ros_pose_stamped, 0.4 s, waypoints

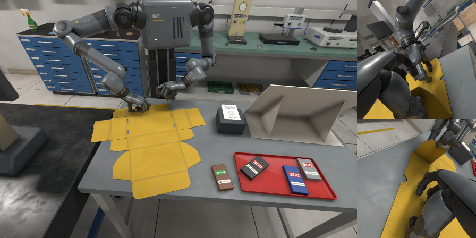R 354 -230 1, 1 0 -100, 23 97 1, 27, tips 17 17 107, 27 77 108, 6 44 75, -13 40 67. L 350 -91 62, 5 -51 -86, -9 86 -51, 25, tips 18 -19 106, 27 -77 109, 6 -44 75, -13 -40 67. Base. Camera 1090 -252 584, -71 24 -66, 30 95 3
right_pose: {position: {x: 0.3543, y: -0.2305, z: 0.0014}, orientation: {x: 0.117, y: 0.993, z: 0.003, w: 0.004}}
right_gripper: {position: 0.0270}
right_thumb: {thumb_x: 0.0173, thumb_y: 0.0168, thumb_z: 0.1071}
right_index: {index_x: 0.0267, index_y: 0.0766, index_z: 0.1081}
right_middle: {middle_x: 0.0056, middle_y: 0.0440, middle_z: 0.0751}
right_ring: {ring_x: -0.0131, ring_y: 0.0402, ring_z: 0.0669}
left_pose: {position: {x: 0.3500, y: -0.0914, z: 0.0625}, orientation: {x: -0.051, y: 0.963, z: -0.264, w: 0.012}}
left_gripper: {position: 0.0253}
left_thumb: {thumb_x: 0.0178, thumb_y: -0.0187, thumb_z: 0.1064}
left_index: {index_x: 0.0268, index_y: -0.0773, index_z: 0.1089}
left_middle: {middle_x: 0.0056, middle_y: -0.0438, middle_z: 0.0751}
left_ring: {ring_x: -0.0131, ring_y: -0.0401, ring_z: 0.0668}
base: {forward: 0.0000, left: 0.0000, turn_left: 0.000}

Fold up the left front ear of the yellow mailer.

right_pose: {position: {x: 0.3555, y: -0.2481, z: 0.0103}, orientation: {x: 0.117, y: 0.993, z: 0.003, w: 0.004}}
right_gripper: {position: 0.0304}
right_thumb: {thumb_x: 0.0165, thumb_y: 0.0161, thumb_z: 0.1086}
right_index: {index_x: 0.0267, index_y: 0.0811, index_z: 0.1116}
right_middle: {middle_x: 0.0056, middle_y: 0.0442, middle_z: 0.0750}
right_ring: {ring_x: -0.0131, ring_y: 0.0402, ring_z: 0.0671}
left_pose: {position: {x: 0.3502, y: -0.1285, z: 0.0344}, orientation: {x: -0.057, y: 0.991, z: -0.119, w: 0.006}}
left_gripper: {position: 0.0295}
left_thumb: {thumb_x: 0.0173, thumb_y: -0.0147, thumb_z: 0.1079}
left_index: {index_x: 0.0272, index_y: -0.0774, index_z: 0.1090}
left_middle: {middle_x: 0.0056, middle_y: -0.0438, middle_z: 0.0752}
left_ring: {ring_x: -0.0131, ring_y: -0.0402, ring_z: 0.0670}
base: {forward: 0.0000, left: 0.0000, turn_left: 0.002}
